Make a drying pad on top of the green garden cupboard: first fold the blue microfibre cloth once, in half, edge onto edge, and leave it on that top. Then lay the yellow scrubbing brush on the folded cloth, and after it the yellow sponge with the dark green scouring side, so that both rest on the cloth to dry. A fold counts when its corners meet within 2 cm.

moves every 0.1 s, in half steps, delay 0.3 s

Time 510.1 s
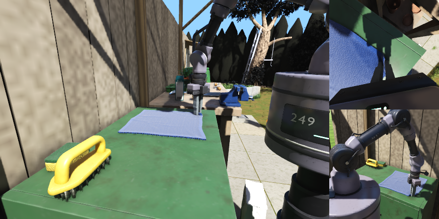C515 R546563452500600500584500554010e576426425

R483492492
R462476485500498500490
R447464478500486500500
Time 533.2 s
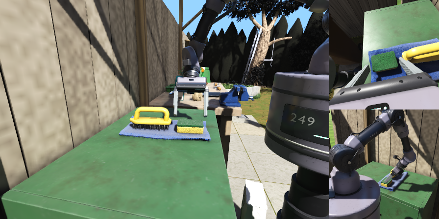C515 R528546401491582444401500515101e570424415

R518428550
R517442544
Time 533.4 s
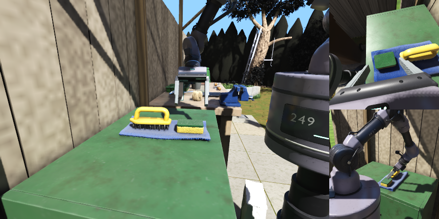C515 R530536405491582444401499515101e575418415

R515458537
R509478521
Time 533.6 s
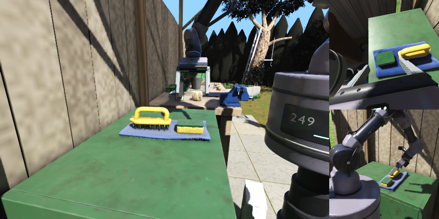C515 R531527411491582444401499515106e579413415

hold
R500500500
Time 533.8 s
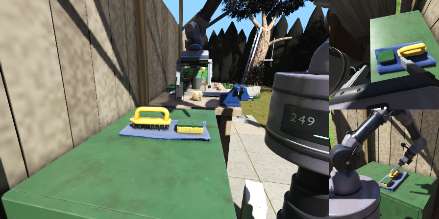C515 R533521416491582444401499515110e583410416

R500500500
hold
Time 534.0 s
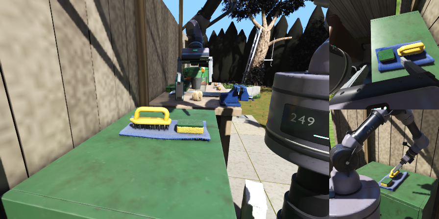C515 R534519417491582444401499515110e584410417

hold
hold
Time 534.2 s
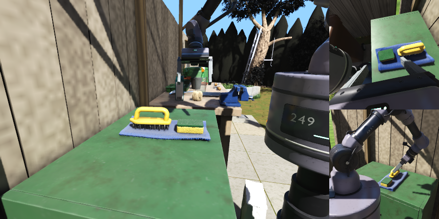C515 R534520417491582444401500515110e584410417

hold
hold
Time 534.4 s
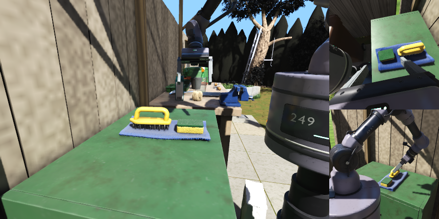C515 R534519417491582444401500515110e584410417

hold
hold
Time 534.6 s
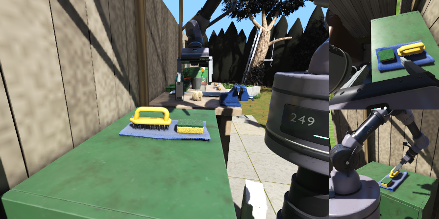C515 R534519417491582444401500515110e584410417

hold
hold
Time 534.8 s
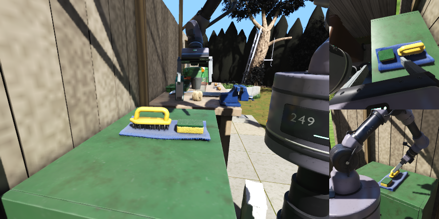C515 R534519417491582444401500515110e584410417

done
